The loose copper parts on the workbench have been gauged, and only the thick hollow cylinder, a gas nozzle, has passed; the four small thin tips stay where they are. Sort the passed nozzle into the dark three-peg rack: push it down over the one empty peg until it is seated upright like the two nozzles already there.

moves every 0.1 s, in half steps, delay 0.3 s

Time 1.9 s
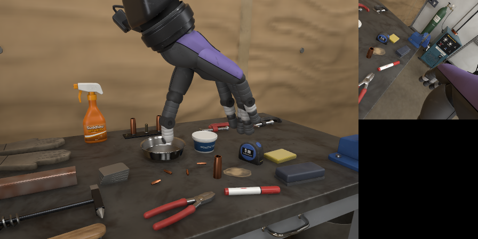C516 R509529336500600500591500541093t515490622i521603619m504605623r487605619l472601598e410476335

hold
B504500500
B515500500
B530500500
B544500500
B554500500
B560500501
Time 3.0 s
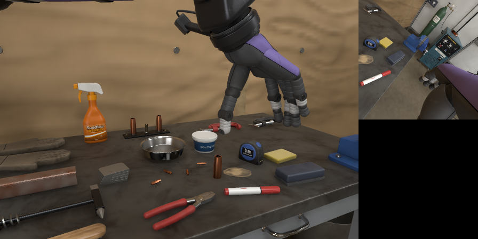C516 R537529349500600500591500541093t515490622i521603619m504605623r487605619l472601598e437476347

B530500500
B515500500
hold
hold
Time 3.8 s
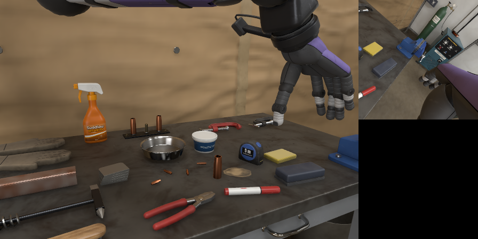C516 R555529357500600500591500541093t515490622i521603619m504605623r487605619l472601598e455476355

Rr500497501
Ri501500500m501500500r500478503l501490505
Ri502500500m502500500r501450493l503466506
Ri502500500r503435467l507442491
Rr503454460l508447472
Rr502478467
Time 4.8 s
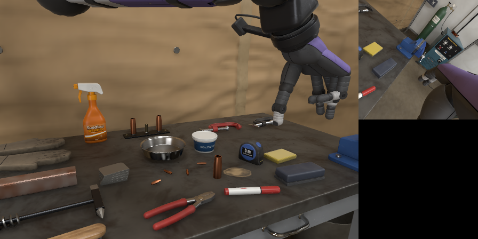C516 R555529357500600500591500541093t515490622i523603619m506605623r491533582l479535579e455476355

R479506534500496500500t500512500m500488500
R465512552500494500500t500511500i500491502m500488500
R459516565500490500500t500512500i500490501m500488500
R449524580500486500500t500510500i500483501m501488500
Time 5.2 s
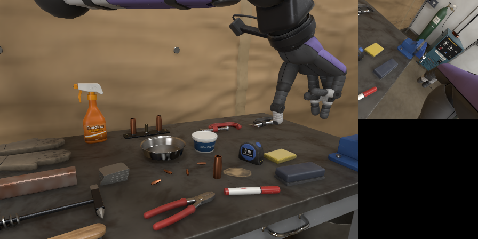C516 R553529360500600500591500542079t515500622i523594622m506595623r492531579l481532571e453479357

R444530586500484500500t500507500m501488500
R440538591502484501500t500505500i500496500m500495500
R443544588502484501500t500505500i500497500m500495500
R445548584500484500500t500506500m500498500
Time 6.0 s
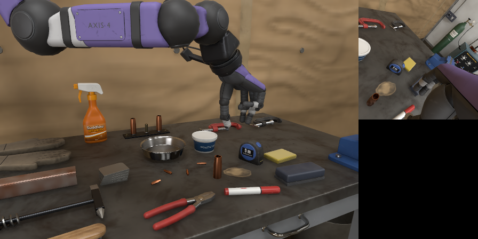C516 R531544394500600500580500560041t515519622i523574623m506575623r492531578l482532570e435494372

R480546532500494500500t500504500i500501500m500501500r499500500l500500501
R486534520
R493522510
R498512504
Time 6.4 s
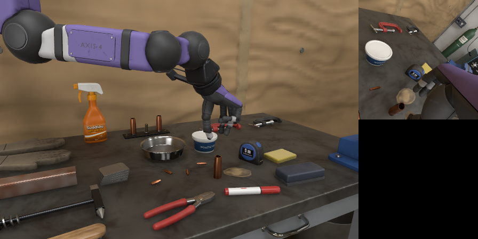C516 R524555404500600500576500566031t516525621i523570622m506571622r492531577l482532569e428496376

R499504502
hold
hold
R506510496t500501500i500499500m500499500
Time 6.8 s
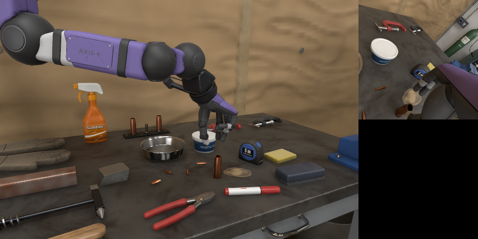C516 R523558406500600500575500566039t515520622i523575623m506575623r491531578l481532571e427497377

R512520493t500505499i500497500m500498500r500500498l501500499
R515532492t500503500m500497500r500500499l501500500
R512538495t500504500
R509542495t500508498i500496499m500495499r500499497l501500498
R506542496t500501500i500498500m500499500r501500500l500500501
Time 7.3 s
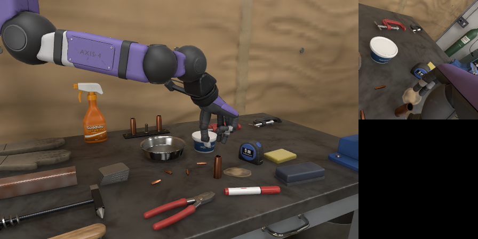C516 R524560405500600500575500566037t515522622i523573623m506574623r491531578l482532570e428496377

R501538498t500498500i501500500
R500528500t500500501i500499500m500497500r500500501
R500518500t500503500i500496500m500496500
R500512500t500504500m500496500l501501500
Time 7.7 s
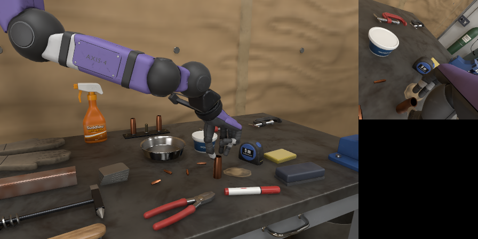C516 R526569404500600500575500566026t515528621i523569623m506570622r491531577l482532569e432495377

R500506500t500504500i500497500m500496500
Ri500496500m500496500
Rt500503500i500496500m500496500
Rt500503501i500496500m500496501
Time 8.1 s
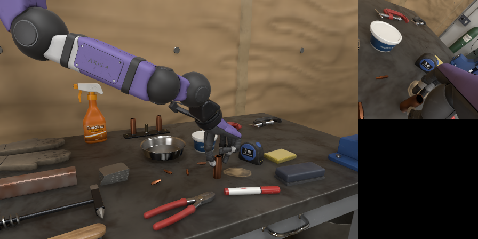C516 R526574404500600500575500566022t515529621i524566623m506566623r491531578l482532571e433495377

Rt500503500i500496499m500496500
Rt500499500i500501500m500495500
Rt500504499i500499500m500498499
Rt501510497i499496499m500497498r500500497l501500498
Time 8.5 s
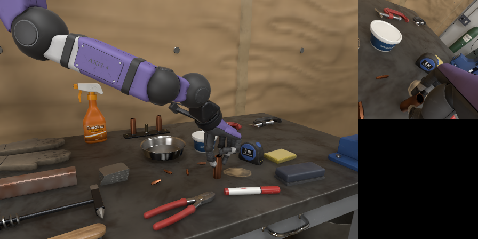C516 R526574404500600500575500566015t515532622i524563623m506561623r491531578l482532570e433495377

Rt501512496i499495499m500497498r500499496l501499496
Rt500509497r500499496l502499496
R499492502t500509497i499495499m499495498r500499496l502499496
R498478504r500499496l501499496
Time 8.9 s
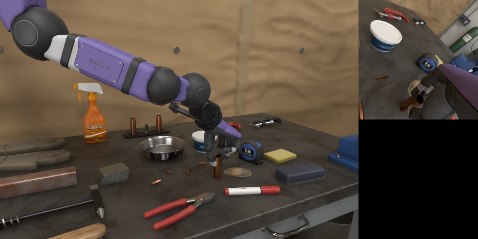C516 R526574404500600500575500566013t516533622i524562623m507560623r491531577l482532569e433495377

R492462512r500499496l501499496
R483448525r500499496l501499496
R471442546500498500500t501509497i499494499r500499496l501500496
R456442566500492500500t501511497m500494498r500499496
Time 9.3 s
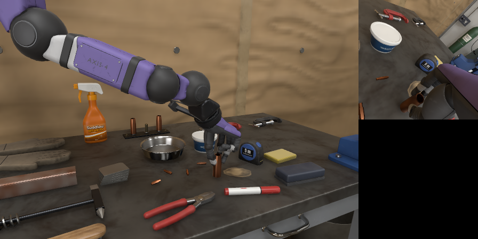C516 R526571405500600500575500566013t515533622i524562623m506560623r492530573l483531563e431496377

R447450581500486500500t501512496i499493499r500499496
R441460587500480500500t501513495m500494497r500500496l500501498
R441468589502478501500
R440474591502476501500r500500497
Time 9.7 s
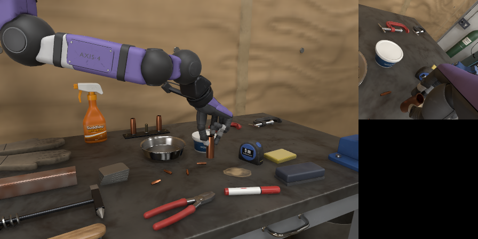C516 R520560413500600500574500567012t515533622i523561623m506560623r492529569l484530559e424498380

R439478592500476500500
R438484594500476500500m500494498r500500497
R438488594501476503500
R438490594502476501500
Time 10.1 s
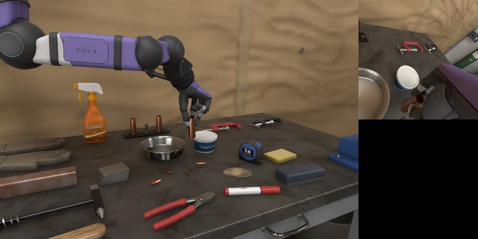C516 R506552434501600500561500579012t515533622i524561623m506560622r492528565l483531557e418500384

R438492594502476501500
R436498593500478500500
R441498593500478500500
R436504593500476500500
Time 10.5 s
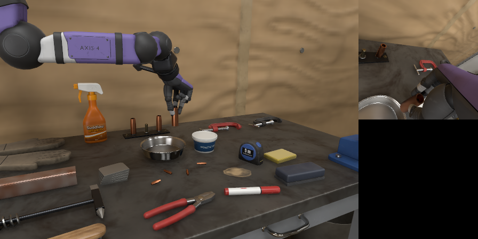C516 R493550454501600500546500589012t515533622i524561623m506560623r492528564l483531556e416500388

R440506591502478501500
R442510585502482501500
R450514574500486500500
R459518560
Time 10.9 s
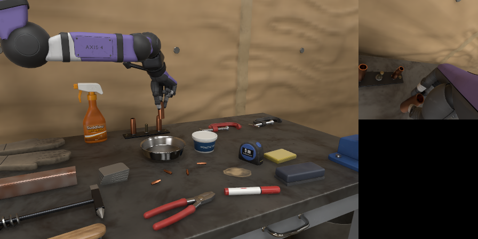C516 R480550474501600499531500595012t515533622i524561623m506560623r492528564l483531556e417499394

R470518543
R482516527
R491512513
hold
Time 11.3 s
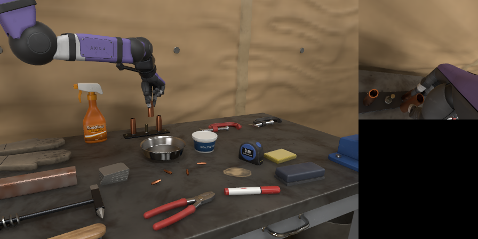C516 R470553489500600499523501597012t515533622i524561623m506560623r492528564l483531556e416498399

hold
hold
R495506502504500502500
R490510506505500503500
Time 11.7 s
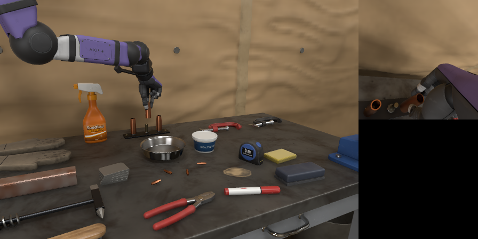C516 R468555491500600499523500597012t515533622i524561623m506560623r492528564l483531556e416498400

R488516507
R491518509
R493520505
R496518503
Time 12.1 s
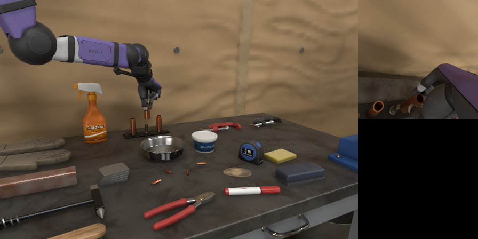C516 R466557493499600502523498597012t515533622i524561623m506560623r492528564l483531556e415498400

R499516502
R500516500
R500514500
R500514500
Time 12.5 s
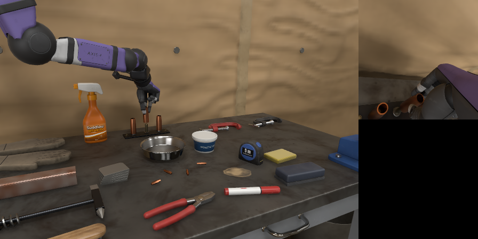C516 R465561493499600502523499597012t515533622i524561623m506560623r492528564l483531556e415498400

R500508500
hold
hold
R500508500t501516494i499492498m500493497r500501499
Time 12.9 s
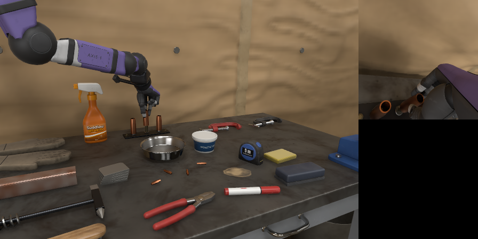C516 R465564493499600502523498597012t515533622i524561623m506560623r492528564l483531556e415498400

R500516500t503525489i498487496m499488494l501500502
R499518497t504529486i497484495m499485493
R499518497t504530486i497484495m499485493l500500501
R498524495
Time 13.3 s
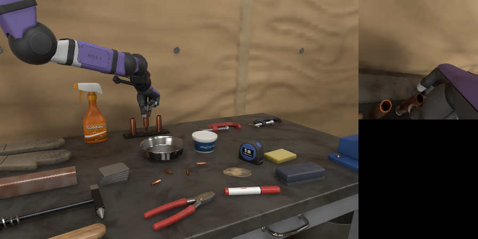C516 R465566493499600502523498597011t515534621i524561622m506559622r492529564l483531556e415498400

R496526496500500500500i497483495
R496526496
R495532493
R495536493t504530485i498485495m500485493
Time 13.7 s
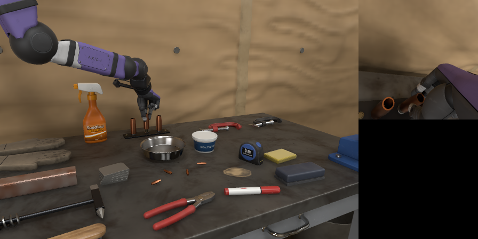C516 R466568493500600503523498597010t515534621i524560622m505559622r492529564l483531557e415498401

R495534493
R495528493
hold
hold
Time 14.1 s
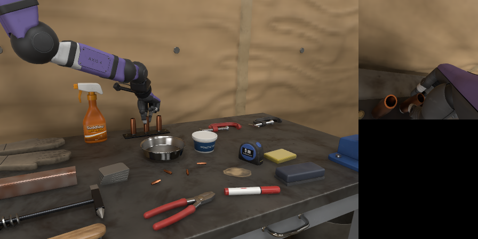C516 R466571493500600503523497597010t516533622i525559622m507558622r492529564l483531557e416498401

R494506495
R496494498
R496494498
hold
hold
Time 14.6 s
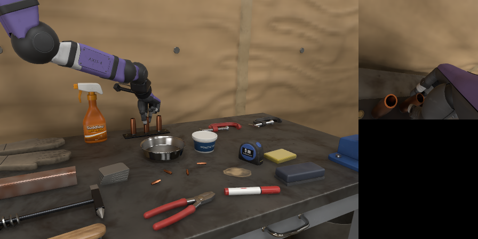C516 R466571493500600503524498597010t516533622i525558622m507558622r492529564l483531557e416498401

hold
R498500499t501517494i498493498m499492497
Rt501500500i500501500m500499500r500500501
R498502499t500499500m500502500r500500499
Rt500498500i500502501m500503500r500500499
Rt500497499i500503500m500504499r500500499
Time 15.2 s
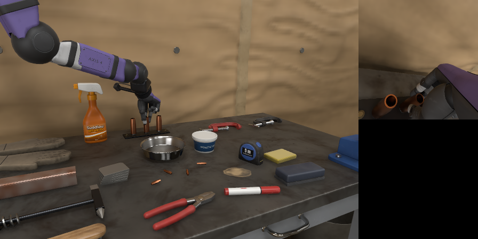C516 R466571493499600502524498597013t516531622i525560622m507559623r492529565l483531557e416498401

R498498499t500494500i500510501m500508500r500500503l500500502
R498490499t499487499i499517500m500517499r500499505l500500508
R500478500t499488500m499516500r499501509l500500505
R500466500t499492500i499508499m499509500l500501508
R500454500r499502505l499501505
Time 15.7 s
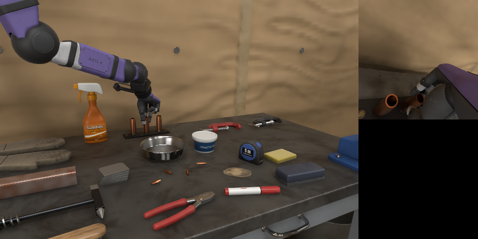C516 R465571493499600502523498597025t516527622i525567623m507566623r493529566l483531558e416498401

R499442497r500501503l500501506
R498434495498500499500i499500500r500501503
R495434493t500501500l500501503
R494440490
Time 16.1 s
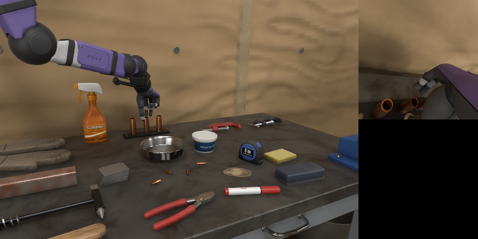C516 R465563493499600502523498597047t515517622i524578623m506579622r492530575l482532567e414498399

R493452488497500501500
R494466490l500500501
R496482494
R499494497
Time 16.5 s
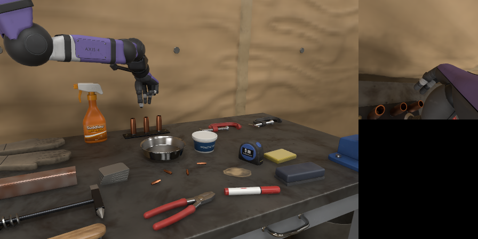C516 R464549491500600501524499597046t515517622i523578623m506579623r492531578l482533570e414499398

hold
hold
hold
hold
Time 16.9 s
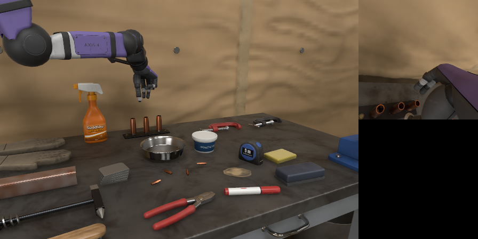C516 R464546490500600501524499597046t515517622i523578623m506579623r492531578l482532570e414499398

hold
hold
hold
hold
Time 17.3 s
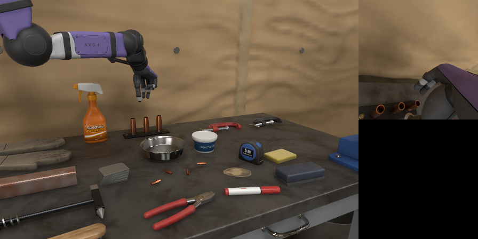C516 R464546490500600500524500597046t515517622i523578623m506579623r492531578l482532570e414499398

hold
hold
hold
hold
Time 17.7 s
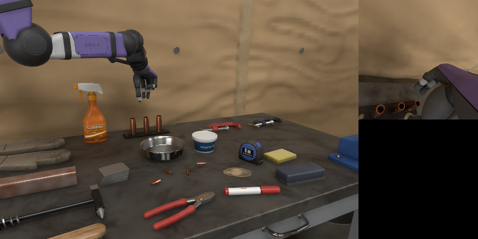C516 R464546490500600500524500597046t515517622i523578623m506579623r492531578l482532570e414499398

done
